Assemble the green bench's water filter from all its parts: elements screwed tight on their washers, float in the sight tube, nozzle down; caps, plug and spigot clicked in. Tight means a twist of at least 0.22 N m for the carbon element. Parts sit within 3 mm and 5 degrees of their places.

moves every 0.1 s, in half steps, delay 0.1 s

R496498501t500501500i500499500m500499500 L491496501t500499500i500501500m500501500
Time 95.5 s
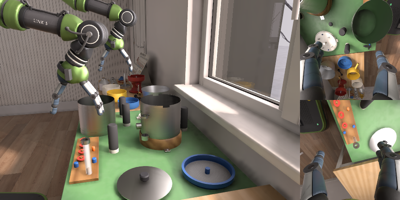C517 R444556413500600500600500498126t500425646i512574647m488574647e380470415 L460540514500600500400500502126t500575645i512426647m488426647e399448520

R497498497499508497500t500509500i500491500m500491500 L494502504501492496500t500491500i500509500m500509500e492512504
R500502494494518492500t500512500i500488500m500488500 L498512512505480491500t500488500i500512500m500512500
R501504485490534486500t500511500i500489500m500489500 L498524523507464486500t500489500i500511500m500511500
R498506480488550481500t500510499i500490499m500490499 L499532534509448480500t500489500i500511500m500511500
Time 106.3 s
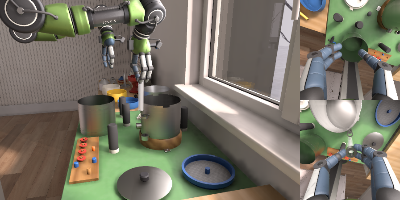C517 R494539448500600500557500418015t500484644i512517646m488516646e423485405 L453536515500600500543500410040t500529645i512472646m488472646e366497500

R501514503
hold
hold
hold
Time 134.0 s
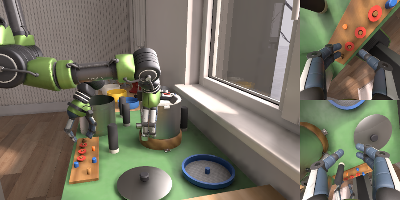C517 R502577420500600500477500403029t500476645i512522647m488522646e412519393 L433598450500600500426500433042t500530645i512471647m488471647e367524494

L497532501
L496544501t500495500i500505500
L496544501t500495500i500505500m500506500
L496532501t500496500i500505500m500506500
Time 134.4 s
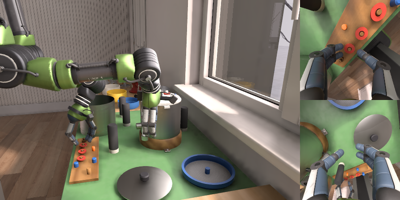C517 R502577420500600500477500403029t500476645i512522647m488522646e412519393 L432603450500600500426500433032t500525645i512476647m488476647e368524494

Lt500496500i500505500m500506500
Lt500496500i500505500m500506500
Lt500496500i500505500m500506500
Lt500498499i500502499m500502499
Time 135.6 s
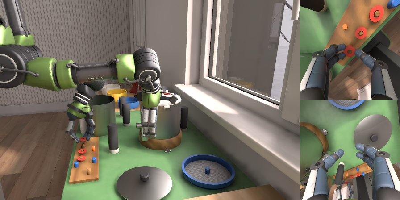C517 R502577420500600500477500403029t500476645i512522647m488522646e412519393 L432597450501600500427501431020t500520645i512482646m488483647e367524494

L509360510505470498500
L527364524504464499500
L549374541503462499500
L571396550503460499500
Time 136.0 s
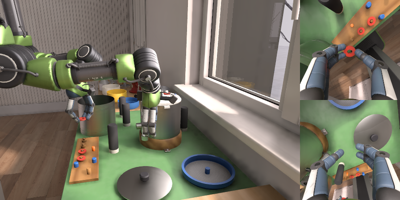C517 R502577420500600500477500403029t500476645i512522647m488522646e412519393 L435575452502600503440503420020t500520645i512482646m488483647e363525496

L590416553503458497500
L604440549503456499500
L616454545503452499500
L627464542503450499500
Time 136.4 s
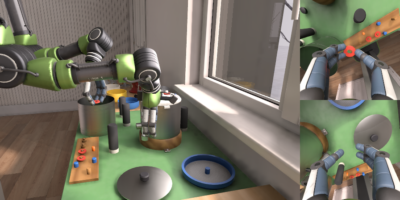C517 R502577420500600500477500403029t500476645i512522647m488522646e412519393 L449562460502600504460505408020t500520645i512482646m488483647e371524494

L634468541501448498500
L638468542499450497500
L638468542499450497500
L638468542496450499500
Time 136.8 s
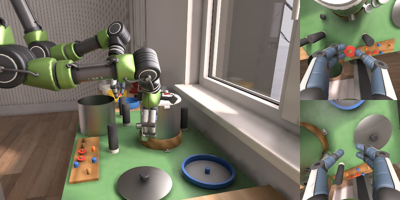C517 R502577420500600500477500403029t500476645i512522647m488522646e412519393 L471557467500600505488505401020t500520645i512482646m488483647e387520493

L636468541496450499500
L628472540494450498500
L615478536494454498500
L580500526494464498500
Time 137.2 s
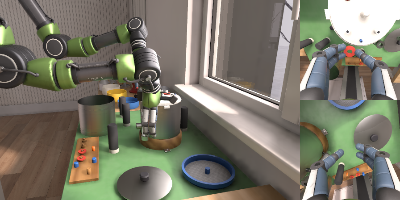C517 R502577420500600500477500403029t500476645i512522647m488522646e412519393 L493553474499600502516502401020t500520645i512482646m488483647e404513494

L548520515497476497500
L519526507
hold
hold
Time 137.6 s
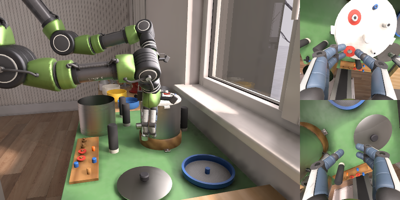C517 R502577420500600500477500403029t500476645i512522647m488522646e411519392 L501555476499600500529500404020t500520645i512482646m488483647e411509496

hold
hold
hold
L495506502497500501500
L493512502496500505500
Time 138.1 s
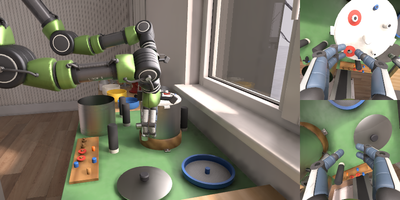C517 R502577420500600500477500403029t500476645i512522647m488522646e412519393 L502556476500600500529500404020t500520645i512482646m488483647e410509496

L492516504
L495516502
L497510501
hold
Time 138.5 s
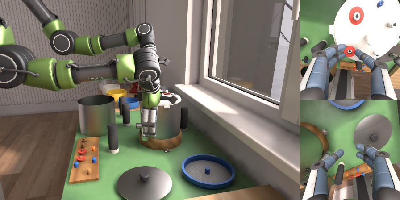C517 R502577420500600500477500403029t500476645i512522647m488522646e412519393 L501559477498600499529499404020t500520645i512482646m488483647e411509496

hold
hold
R474496508500504500500t500496500i500505500m500505500 L498504499t500494498i500505499m500505498
R450494516500508500500t500494500i500507500m500507500 L498508499t500498500i500502500m500502500
R415494525500514500500 L497508501t500501500i500499500m500499500
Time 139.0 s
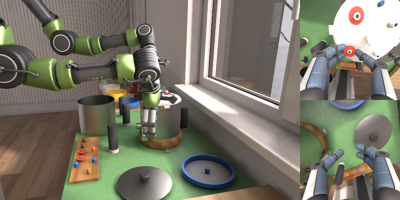C517 R500577420500600500477500403033t500474645i512524647m488524646e409520392 L501559477498600499529500404021t500520645i512482647m488483647e411509496

R391492532500518500500 L496504501t500502500i500498500m500498500
R373492536500520500500 Lt500503500i500496500m500497500
R365490540500520500500t500499500 L496498501t500504500i500495500m500496500
R363490541500522500500 L497480501i500495500m500496500
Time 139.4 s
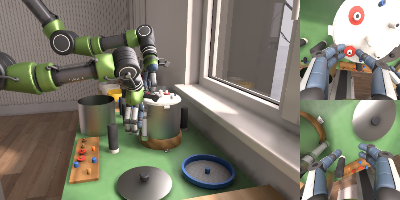C517 R486576424500600500469500405041t500471645i512529647m488529646e395523392 L501560477498600499529500404024t500522645i512481646m488481647e411509496

R361490540500522500500 L499460504t500503500i500496500m500496500
R361490540500522500500 L498444516501494498500t500500499m500496500
R361490540499522502500 L498442535501488498500t500499500
R361494540501524503500 L498468567501482498500t500499500
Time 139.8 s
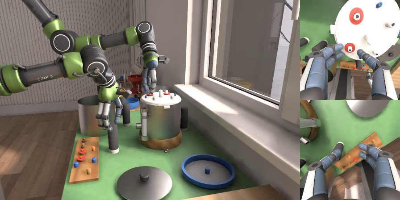C517 R464575431500600500457500410042t500470645i512529647m488529646e374525387 L501555477498600499529499404032t500526645i512476646m488477647e411509496

R365506540502524501500 L500498596501478498500t500500501
R382540533502524501500 L500524614500476500500
R408574527500520500500 L499532623501474498500
R443602516500516500500 L501534623503474499500
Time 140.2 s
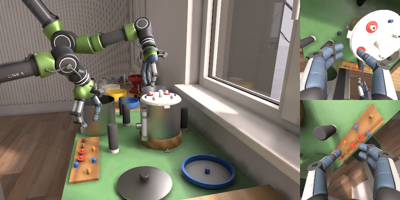C517 R443576437500600500446500416042t500470645i512529647m488529646e360522377 L501553490499600499540499408033t500525646i512475646m488475647e409510501

R470610508500512500500 L500534621503474499500
R489598502500510500500 L501532613503476499500
R496574501 L499530601503478499500
R498544499 L499522582501482498500
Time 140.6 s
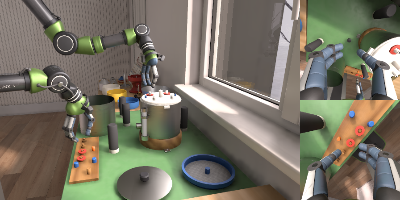C517 R436592439500600500439499421042t500470645i512529647m488529646e359521372 L501559509499600499553500415033t500525646i512475646m488475647e408510508

L498516561501488498500
L498508535501492498500
L498504516
hold
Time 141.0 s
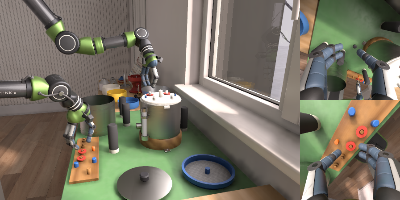C517 R436598439500600500438500422042t500470645i512529647m488529646e359521373 L501562521500600499559499420033t500525646i512475646m488475647e408510511

hold
hold
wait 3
L497498497
R498500499
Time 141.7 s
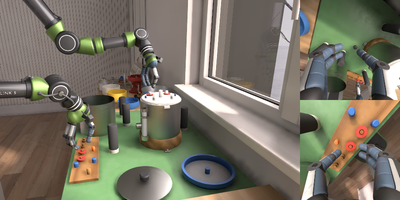C517 R436598439500600500438500421042t500470645i512529647m488529646e359521373 L501562522500600500560500420033t500525646i512475646m488475647e407510512

hold
hold
hold
R498516499t500505500i500495500m500495500
R498532499503502499500
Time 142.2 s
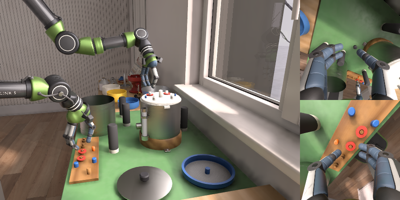C517 R436598439500600500438500421042t500470645i512529647m488529646e359521373 L501562521500600500560500420033t500525646i512475646m488475647e407510511

R500542500t500505500i500495500
R500542500t500505500i500495500m500495500
R500528500t500505500i500495500m500495500
R500516500t500505500i500495500
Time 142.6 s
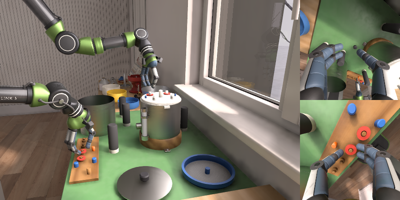C517 R436605439500600501437501422028t500478645i512522647m488522646e361522374 L501562521500600500560500420033t500525646i512475646m488475647e407510511

Rt500505500i500495500m500495500
Rt500499500i500495500m500495500
Rt500502499i500498499m500499499
Rt500505498i500496499m500497499
Rt500510497i500495498m500496498
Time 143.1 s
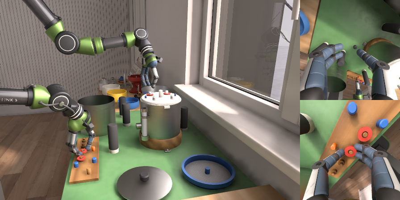C517 R436606439500600501437501422023t500479645i512518647m488519646e361522374 L501562521500600500560500420033t500525646i512475646m488475647e407510511

R498496499
R496476501i500494498m500494498
R496452501500498500500m500493498
R490418505500494500500
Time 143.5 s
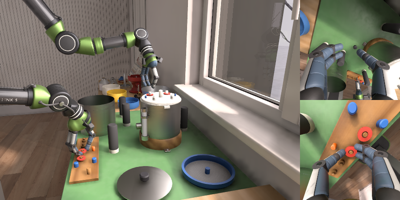C517 R436605439500600501437501422021t500481645i512519647m488520646e361522374 L501562521500600500560500420033t500525646i512475646m488475647e407510511

R485394507500488500500
R482376510500484500500
R485366514500482500500
R507366517500482500500
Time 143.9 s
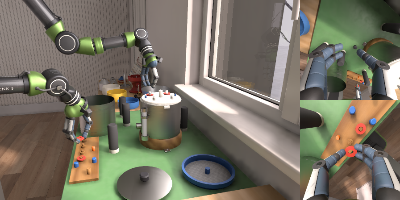C517 R434590440500600501441501419021t500481645i512518647m488520646e358520371 L501562521500600500560500420033t500525646i512475646m488475647e407510511

R533374522499480502500
R570396524499474502500
R598416528499470502500
R619434529500468500500
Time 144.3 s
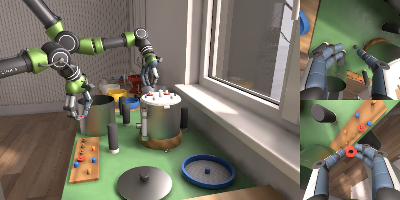C517 R440568444500600501453501412021t500481645i512518646m488520646e365523378 L501562521500600500560500420033t500525646i512475646m488475647e407510512

R627446530500470500500
R632450529498470499500
R632452529498472499500
R632452529500472500500
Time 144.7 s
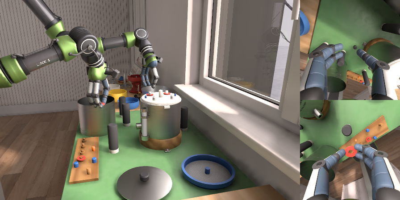C517 R460560449500600500468500405021t500481645i512518646m488520646e384525392 L501562521500600500560500420033t500525646i512475646m488475647e407510511

R630452528500474500500
R632452529500472500500
R632452527501472498500
R632452529501472498500
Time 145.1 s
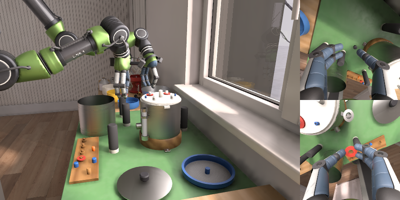C517 R479553453499600500481500402021t500481645i512518646m488520646e401522399 L501562521500600500560500420033t500525646i512475646m488475647e407510511

R631452527501474498500
R630452528500474500500
R630456528500474500500
R626468527500470500500
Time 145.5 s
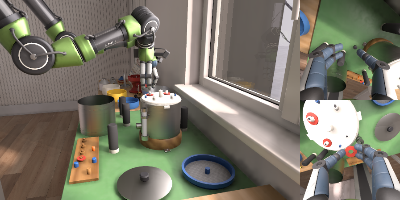C517 R500546458499600500497500400021t500481645i512518646m488520646e423512408 L501562521500600500560500420033t500525646i512475646m488475647e407510511

R616488526501470498500
R585528517501474498500
R550564509503480499500
R520578503501486498500
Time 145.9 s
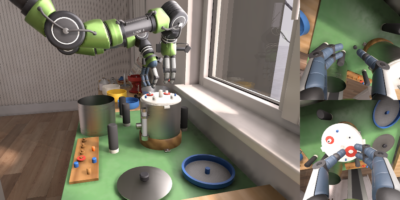C517 R521545463499600499514499401021t500481645i512518646m488520646e444494414 L501562522500600500560500420033t500525646i512475646m488475647e407510511

R504568499501490498500
R498542499
hold
L498498499
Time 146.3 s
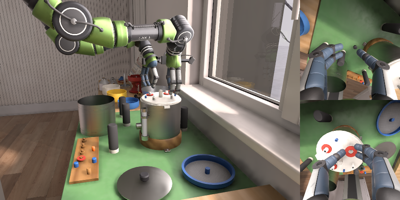C517 R523555463499600499519500402021t500481645i512518646m488520646e446492415 L501562521500600500560500420033t500525646i512475646m488475647e407510511

hold
hold
hold
R499508497499500502500
R499516497499498504500
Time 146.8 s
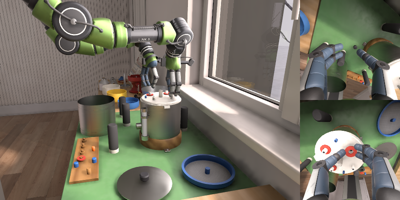C517 R523556463500600500520500402021t500481645i512518646m488520646e446492415 L501562522500600500560500420033t500525646i512475646m488475647e407510511

R499516497
R499508497
hold
hold
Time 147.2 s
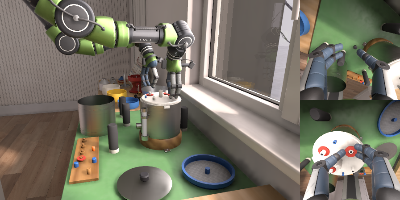C517 R523559463498600499521499402021t500481645i512518646m488520646e447490415 L501562522500600500560500420033t500525646i512475646m488475647e407510511

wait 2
R496504499499500497500t500505499i500495499m500495499
R498508499497500497500t500502500i500498500m500498500
Rt500499500i500501500m500501500
Rt500498500i500502500m500502500
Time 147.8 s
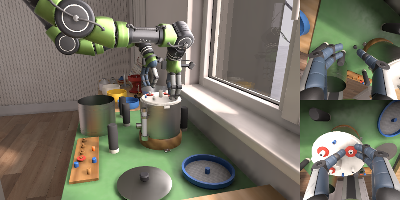C517 R523559463499600498521499402022t500480645i512519647m488520647e447490415 L501562521500600500560500420033t500525646i512475646m488475647e407510511

R496502499t500497500i500503500m500503500
R496496499t500495500i500504500m500504500
R494476498t500490501i500510500m500507500
R491448497t500489501
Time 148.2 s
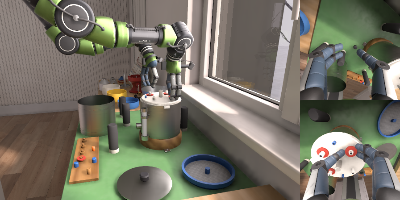C517 R523559463499600498521498402029t500477645i512523647m488524647e447491416 L501562521500600500560500420033t500525646i512475646m488475647e407510511

R475420491499496497500t500493500i500505500
R451412483500492500500t500498500
R418446469500486500500t500501500
R394492457502482501500
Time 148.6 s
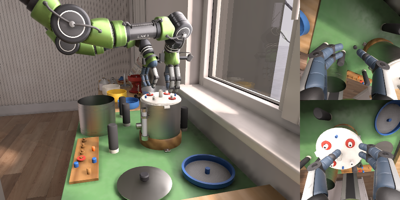C517 R519548462500600498523498403043t500469646i512529647m488529647e441498413 L501562522500600500560500420033t500525646i512475646m488475647e407510511

R379532447499480502500
R374550443499480502500
R371556444499480502500
R371558444501480503500
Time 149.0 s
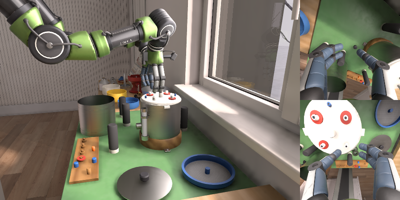C517 R503551455501600498532498405042t500470646i512529647m488529647e429509408 L501562521500600500560500420033t500525646i512475646m488475647e407510511

R370556446501480503500
R373556445501480503500
R373556445500480500500
R373556445500482500500
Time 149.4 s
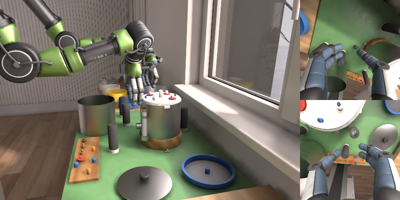C517 R480561445500600499543499410042t500470646i512529647m488529647e405521399 L501562521500600500560500420033t500525646i512475646m488475647e407510511

R373556445500482500500
R372556447501482503500
R373556445501480503500
R372556447501480503500
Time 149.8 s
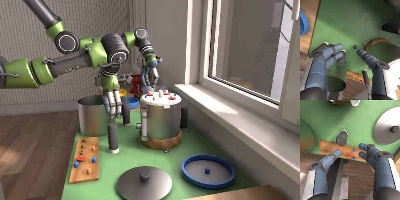C517 R463569438501600499551499414042t500470646i512529647m488529647e391524393 L501562521500600500560500420033t500525646i512475646m488475647e407510511

R380566450500480500500
R391578453500480500500
R421596466500484500500
R452604479501486503500
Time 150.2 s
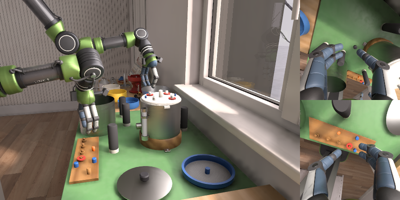C517 R442582429500600500562499421042t500470646i512529647m488529647e369524385 L501562521500600500560500420033t500525646i512475646m488475647e407510512

R478596490
R491576497500494500500
R496546499500496500500
hold
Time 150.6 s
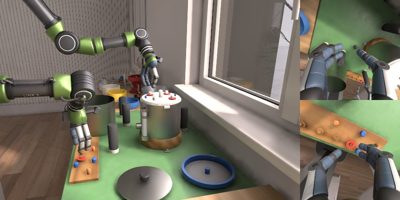C517 R438595427499600500565500424042t500470646i512529647m488529647e369524385 L501562521500600500560500420033t500525646i512475646m488475647e407510512

hold
hold
hold
hold
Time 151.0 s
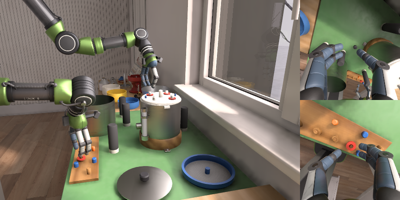C517 R437598427499600500566500425042t500470646i512529647m488529647e370524385 L501562521500600500560500420033t500525646i512475646m488475647e407510511

hold
hold
R500500500
hold
hold
R500498500
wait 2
R498516499t500505500i500494500m500495500
R498532499501500498500
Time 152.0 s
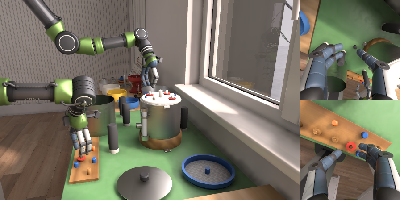C517 R438598427499600500566500425042t500470646i512529647m488529647e370524386 L501562521500600500560500420033t500525646i512475646m488475647e407510512

R498542499t500505500i500494500m500495500
R498542499t500505500i500494500m500495500
R498528499t500505500i500494500m500495500
R498516499t500505500i500494500m500495500
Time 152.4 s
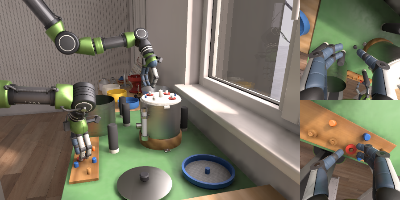C517 R438604427500600500566500425028t500477646i512522647m488523647e371524386 L501562521500600500560500420033t500525646i512475646m488475647e407510512

Rt500505500i500494500m500495500
Rt500501500i500497500m500498500
Rt500503499i500497499m500498499
Rt500507497i500495497m500495498
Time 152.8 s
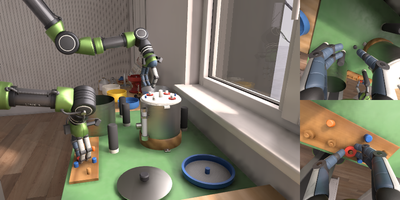C517 R438606427500600500566500425022t500479646i512518647m488520647e371524386 L501562521500600500560500420033t500525646i512475646m488475647e407510512

Rt500509496i500493497m500493497
R498496499m500494498
R498478499m500493498
R498454499t500508498
